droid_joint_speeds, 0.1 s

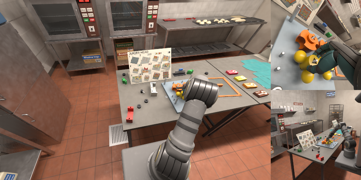R joints 40 38 -2 92 17 12 -24, 491 -351 84, -2 -6 -100, 84 -54 1, 32, tips 13 16 104, 18 60 105, 3 61 105. Torso joints 590. Base. Head -12 47. Camera 18 142 712, 67 -14 -73, -20 -98 0

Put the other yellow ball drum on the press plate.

[0.00, 0.00, 0.00, 0.00, 0.00, 0.00, 0.00, 0.78, 0.000, 0.000, 0.000, 0.000, 0.000, 0.000, 0.000, 0.000, 0.000, 0.000, 0.000, 0.000, 0.00, 0.00, 0.00]
